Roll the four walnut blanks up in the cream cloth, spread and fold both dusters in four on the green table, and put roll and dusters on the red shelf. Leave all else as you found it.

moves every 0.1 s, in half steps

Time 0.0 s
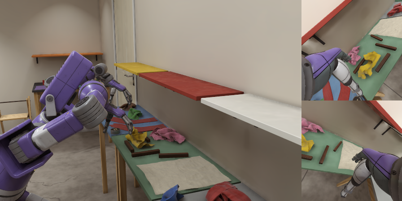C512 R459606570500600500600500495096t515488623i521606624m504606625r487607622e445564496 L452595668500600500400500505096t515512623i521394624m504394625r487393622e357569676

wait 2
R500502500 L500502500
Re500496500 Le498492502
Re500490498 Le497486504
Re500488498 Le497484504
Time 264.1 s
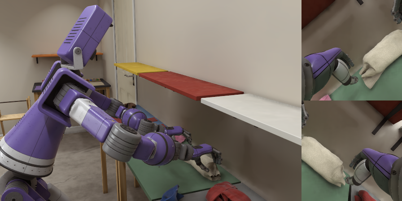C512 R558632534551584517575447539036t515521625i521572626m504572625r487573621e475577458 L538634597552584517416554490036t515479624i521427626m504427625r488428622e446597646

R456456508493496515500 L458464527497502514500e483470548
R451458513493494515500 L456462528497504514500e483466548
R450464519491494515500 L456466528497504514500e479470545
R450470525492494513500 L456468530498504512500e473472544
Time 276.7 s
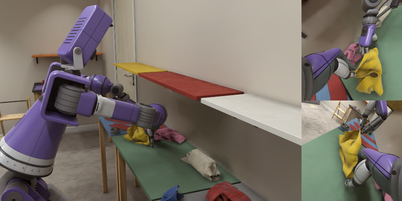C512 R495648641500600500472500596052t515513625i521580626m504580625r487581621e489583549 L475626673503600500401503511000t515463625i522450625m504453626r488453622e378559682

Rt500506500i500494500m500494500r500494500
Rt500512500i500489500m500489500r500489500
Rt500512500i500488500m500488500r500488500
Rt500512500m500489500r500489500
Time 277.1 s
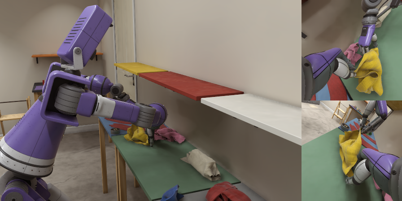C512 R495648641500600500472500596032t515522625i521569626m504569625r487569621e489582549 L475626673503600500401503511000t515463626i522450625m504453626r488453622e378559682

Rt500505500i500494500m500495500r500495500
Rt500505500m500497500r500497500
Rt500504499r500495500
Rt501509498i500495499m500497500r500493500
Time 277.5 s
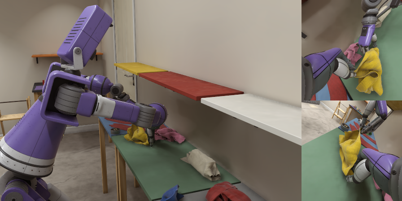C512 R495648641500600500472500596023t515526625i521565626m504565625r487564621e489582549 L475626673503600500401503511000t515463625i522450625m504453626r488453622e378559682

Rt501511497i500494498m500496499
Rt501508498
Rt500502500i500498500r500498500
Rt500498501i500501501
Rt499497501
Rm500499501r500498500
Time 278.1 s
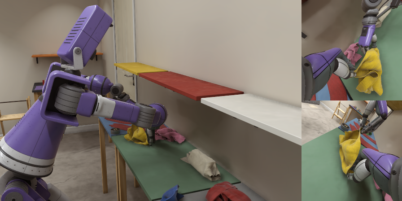C512 R495648641500600500472500596012t515533623i521560625m504561625r487557621e489583549 L475626673503600500401503511000t515463625i522450625m504453626r488453622e378559682

hold
Rt500499500
Rr500499500
Rt500499501
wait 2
Rr500499500
Ri500499500m500499500
hold
Rt500504499i500497500m500498499
Rt501508498i500495499m500497499r500499500
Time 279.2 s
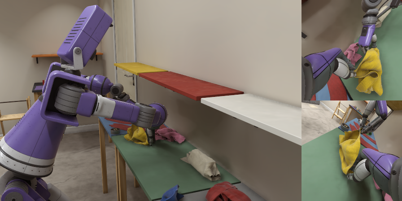C512 R495648641500600500472500596011t515533624i521559625m504559625r487555621e489582549 L475626673503600500401503511000t515463625i522450625m504453626r488453622e378559682

Rt501510497i500495499m500497499
R500500500i500496499r500499500
Ri500497499m500498500r500499500
hold
Rt500503499r500499500
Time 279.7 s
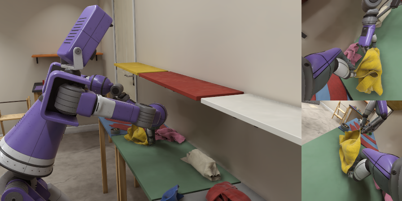C512 R495648641500600500472500596000t516541622i521556624m504555624r487553621e489583549 L475626673503600500401503511000t515463626i522450625m504453626r488453622e378559682

hold
Rr500499500
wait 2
R501490494500504500500 L500498498
R500478488500508500500 L500496498498500498500
R502466480500516498500 L501494496
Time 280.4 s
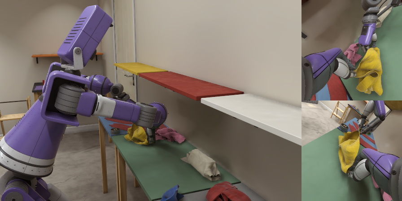C512 R495646640500600500474500597000t516541622i521556624m504555624r487552621e490581546 L475625673504600500401504511000t515463625i522450625m504453626r488453622e377559682

R501458476500522498500 L501494496501500496500
R499460471502524498500 L501492494
R497464471503524496500 L501492492503500494500
R498466469503528494500e522460459 L502490490503500493500
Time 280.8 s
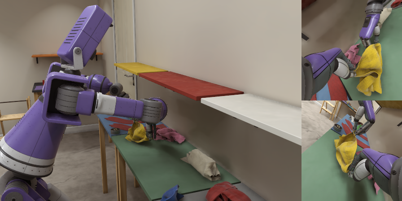C512 R495639635502600501489499599000t516541622i521556624m504555624r487552621e496574537 L475624672506600500401506511000t515463626i522451625m504453626r488453622e376559682

R498468469505528493500e518466461 L502490488503500493500
R498470469505528493500i499497499e513478462 L502492490503500493500
R498470469505528495500e511488465 L502492490503500493500
R497470471505528493500 L502492490504500491500
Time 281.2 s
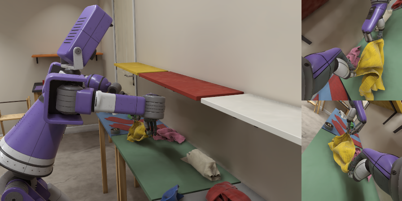C512 R495631627508600504512495599000t515541622i521555624m504555624r487552621e500569529 L476622669512599503401512511000t515463626i522451625m504453626r488453622e375558681

R498470469505528493500 L502490488504500491500
R500472467505528493500 L503492486503500493500
R500474465506528491500 L504492480504500491500
R501478464508526491500 L505490474504498489500
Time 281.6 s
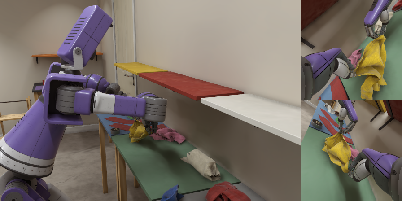C512 R495625621515599506531489594000t515541622i520555624m504555624r487552621e500569522 L477620666519598506402518512000t515463626i522451625m504453626r488453622e373558681

R503478462510526490500 L506490471504498489500
R506480458510526490500e500504469 L508490467504498489500
R506482456510524490500 L509492463502498488500
R507482452510524488500 L510490459503498486500
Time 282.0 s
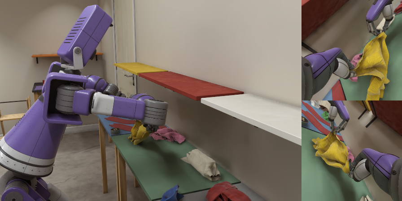C512 R497620612524596510547479586000t515541622i520555624m504555624r487552621e500571515 L479618660528596509404527511000t515463626i522451625m504453626r488453622e374558681

R507484452510524488500 L510490457505498487500
R507484452512524488500 L511490455505498487500
R507484450512524488500 L512490456503498486500
R507482452513524486500e497510475 L512490458503498486500
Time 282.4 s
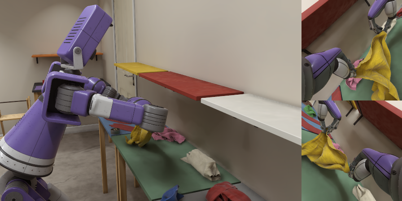C512 R499616602535593514559467574000t515541622i520555624m504555624r487552621e499575508 L481615650537592512407535510000t515463626i522451625m504453626r488453622e377560682

R507484454510522488500e495508481 L510490459503498486500
R507488463508518489500e497508483 L509492465502498488500
R505492474507514493500e496508489 L507494475501498492500
R503496486 L503498486
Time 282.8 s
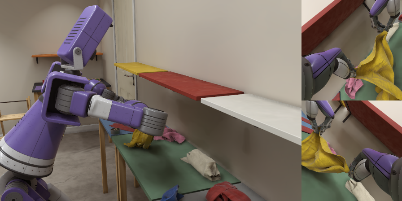C512 R500613595543589515565458563000t515541622i520555624m504555624r487552621e499576504 L483613644543589514410543509000t515463626i522451625m504453626r488453622e381562682

R501498496500502498500 L501500496502500498500
hold
hold
hold
L500498500
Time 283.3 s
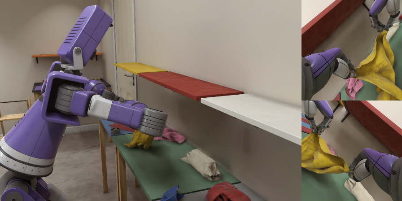C512 R500613593544588515566456562000t515541622i520555624m504555624r487552621e499576504 L484613643545588515410544510000t515463626i522451625m504453626r488453622e382563683

R500490500e485534493 L500488500e498490500
R500472500500500498500e464558485 L500472500e494480497
R502454498e450556484 L502454500500500498500e491472496
R502442500500502498500e447540492 L500444500e489466496
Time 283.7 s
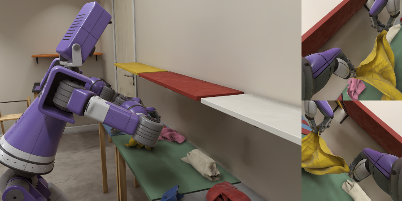C512 R500607594545588515565456562000t515541622i520555624m504555624r487552621e493585502 L484607643545588515411544510000t515463626i522451625m504453626r488453622e381559682

R500442500e447526500 L500440500500500498500e491464496
R500448500500500498500e451510499 L500446500e493464495
R500456500e454500497 L500454500e493468495
R500462500e453498499 L500460500e493472493
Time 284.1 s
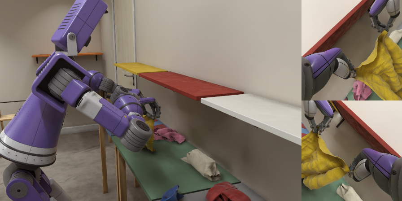C512 R500596594546588515565456561000t515541622i520555624m504555624r487552621e482588502 L484596643546587516411545510000t515463626i522451625m504453626r488453622e379552681

R500464500e447500502 L500464500e493476493
R500472500e436504502 L500474500500500502500e494482491
R498492500500500502500e432514503 Le494496489
R498504500e450520505 L500502500500500502500
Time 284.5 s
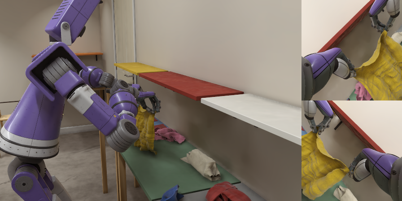C512 R500590594545588515565456562000t515541622i520555624m504555624r487552621e470588502 L484590643545588515411544510000t515463626i522451625m504453626r488453622e378548679

Re477516504 L498508500
R500500500500502500500
R502494500 L500494500500500500500
hold
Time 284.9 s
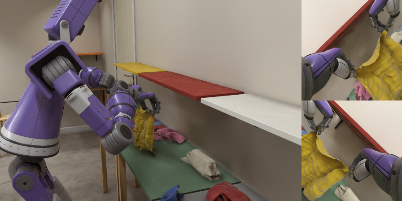C512 R500591594544588515566457561000t515541622i520555624m504555624r487552621e467591503 L484591643544588515410543509000t515463626i522451625m504453626r488453622e377548679

L500498500
hold
hold
hold
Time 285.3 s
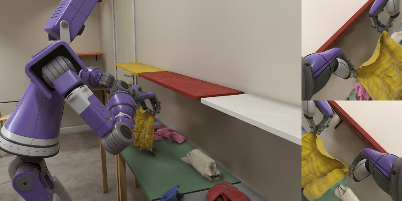C512 R500591593545588515566456561000t515541622i520555624m504555624r487552621e467591503 L484591643544588515410543509000t515463626i522451625m504453626r488453622e377548679

hold
hold
hold
hold
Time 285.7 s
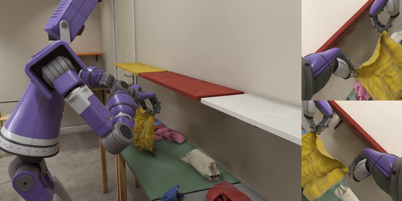C512 R500591593545588515566456561000t515541622i520555624m504555624r487552621e467591503 L484591643544588515410543509000t515463626i522451625m504453626r488453622e377548679

hold
hold
R506500489500500498500 L508500489501500496500
R515500474503500494500 L517500477501498494500
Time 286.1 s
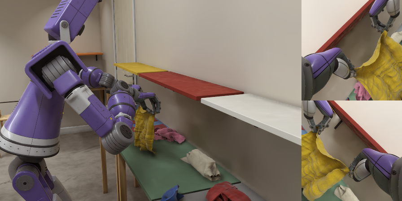C512 R501591593545588515566456561000t515541622i520555624m504555624r487552621e467590502 L484591642545588515411544510000t515463626i522451625m504453626r488453622e378549679

R526500458506502491500 L525500462500496492500
R534500447506504489500 L532498451500496488500
R537502442506504489500 L537500446503496486500
R537500442507504487500 L537502446503496486500
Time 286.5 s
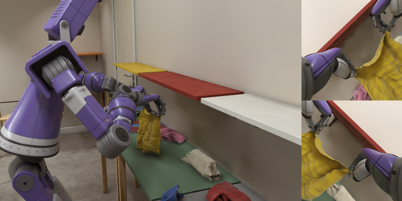C512 R508591583551584517564449558000t515541622i520555624m504555624r487552621e464589489 L491591633551584517414551508000t515463626i522451625m504453626r488453622e386562675

R537502444507504487500e487478430 L536502448503496486500
R539502446506502489500e486476434 L536500450503498486500
R541502447506502489500e483476440 L540500451500498488500
R541502447506504489500 L542502451500496488500
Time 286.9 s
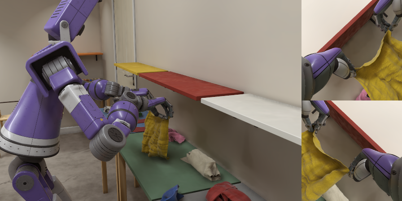C512 R516591571559578520560441554000t515541622i520555624m504555624r487552621e461585475 L499591622559579519419559506000t515463626i522451625m504453626r488453622e397574667

R545502447506504489500 L544502451500496488500
R546504450506504491500 L544502451502498488500
R546502452506502491500 L545500454502498488500
R548502452506502491500 L547502456502498490500
